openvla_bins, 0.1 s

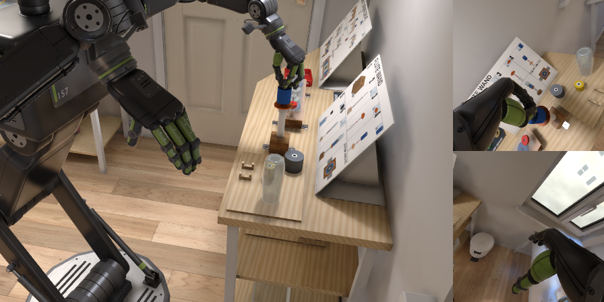R -104 -2 713, -3 81 59, 91 27 -32, 96, tips 15 -12 123, 21 106 124, 4 106 125, -13 107 122, -28 104 102. L 171 -196 1278, -3 81 59, -81 -36 46, 0, tips 21 -38 122, 22 -48 124, 6 -58 123, -9 -40 59, -21 -39 54. Base. Camera 1623, 3 -81 -59

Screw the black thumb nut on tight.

128 128 128 128 128 128 255 128 128 128 128 128 128 128 128 128 128 128 128 128 128 128 127 128 128 127 153 147 0 128 127 129 128 130 128 128 128 128 127 127 127 128 127 127 128 128 128
